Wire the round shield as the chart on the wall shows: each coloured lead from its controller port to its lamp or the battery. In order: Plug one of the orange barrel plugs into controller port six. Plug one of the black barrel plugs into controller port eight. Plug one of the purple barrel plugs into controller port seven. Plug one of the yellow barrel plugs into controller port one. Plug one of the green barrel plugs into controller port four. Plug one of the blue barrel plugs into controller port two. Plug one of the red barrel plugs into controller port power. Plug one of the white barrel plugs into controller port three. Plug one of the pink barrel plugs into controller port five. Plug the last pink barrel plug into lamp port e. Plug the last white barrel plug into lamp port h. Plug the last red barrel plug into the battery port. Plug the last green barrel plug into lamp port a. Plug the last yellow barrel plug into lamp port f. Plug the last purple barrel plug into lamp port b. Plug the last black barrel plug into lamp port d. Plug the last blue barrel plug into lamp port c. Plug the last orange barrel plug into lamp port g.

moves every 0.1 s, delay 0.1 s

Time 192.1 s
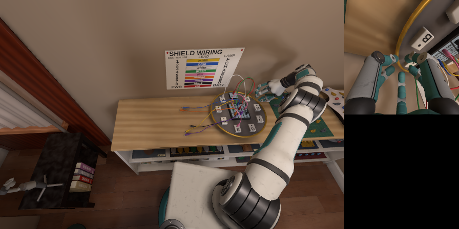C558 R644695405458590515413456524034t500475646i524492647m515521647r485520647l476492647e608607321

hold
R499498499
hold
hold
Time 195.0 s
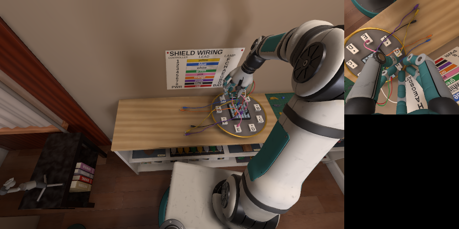C558 R572652375481598499491499600024t500479646i517494645m511515645r489516645l481494645e562540290

R458528481492528499500t500501500i502499501m501501501r499501501l499500501
R467541485493527499500l498499501
R473549488493526499500
R477552489493526499500
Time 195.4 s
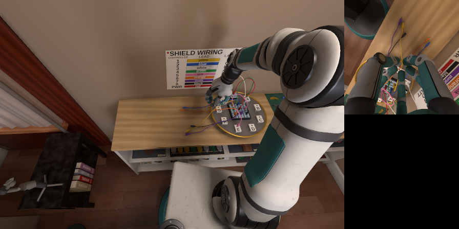C558 R553663367482598495531510594023t500480646i518494646m511515646r488516645l482494646e556539290

R478552489494526499500
R477551488494525499500
R477550489494525498500
R476549489494525498500
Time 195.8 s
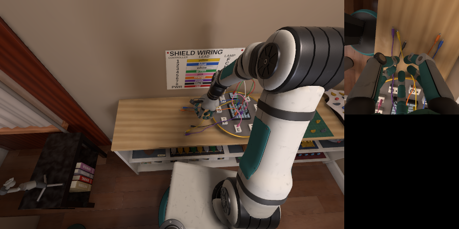C558 R543686363482598492565518574026t500479646i520493647m512517647r487517646l480493646e553546302

R477544489495523498500
R485527492497514499500
hold
R501499498
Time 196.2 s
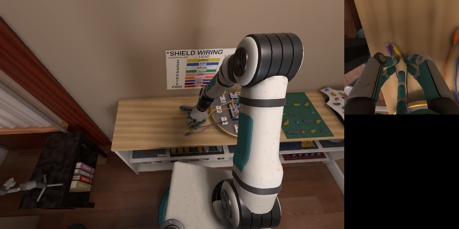C558 R533704358482598489585521549026t500479646i520493647m512517647r487517646l480493646e549555313

hold
R501499499500500500500
hold
R497506497
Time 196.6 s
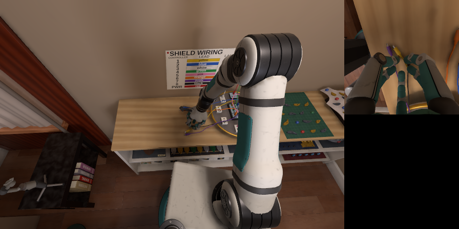C558 R533704358482598490585521549026t500479646i520493647m512517647r487517646l480493646e549555314

R490521492500501500500
R487529491
R492524494500501500500
R497514497
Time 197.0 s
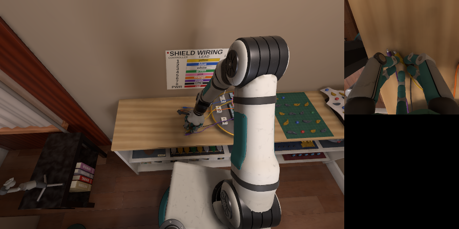C558 R530712356482598489585521548026t500479646i520493647m512517647r487517646l480493646e546559318

R496505496
R494503495t500502501i497501500m498498500r502498500l503501500
R495503496t500500501i496501498m498497498r502497498l503501498
R497502497t500503499i493502497m496494497r504495497l506502497
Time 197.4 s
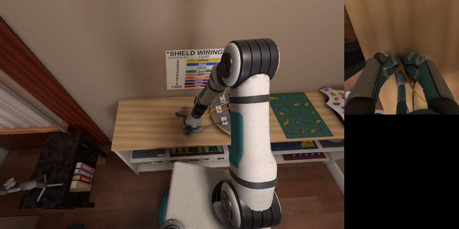C558 R527716355482598490586521547025t500480646i520493647m512517647r487517646l480493646e544562320

R498501497t500503498i493502497m496494497r504495497l506502497
R499501497m497496498
hold
R500500497r502495498
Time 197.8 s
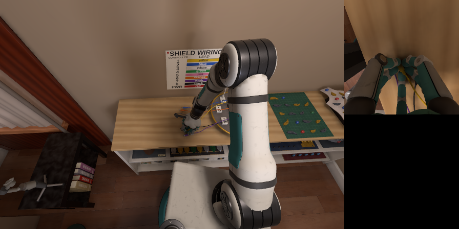C558 R526716355482598490586521547016t500483645i513495644m509512644r490515645l485495644e544562320

hold
R500500498
Ri499501499m497497498r502494497l503501498
R500499499t500503499i497501498m496496497r503493497l505501498
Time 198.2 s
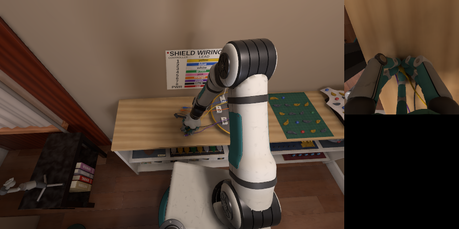C558 R526716354482598490586521547016t500483645i512496643m509512644r491514645l485495644e543562320

R500496498t500504499i496502498m495495497r504492496l506502497
R501490498t500505498i496502497m495495496r504491495l507502496
R501482499t500506497i496502497m495494496r504492495l508503496
R501472500i494502496m495494495r505493495l508503495
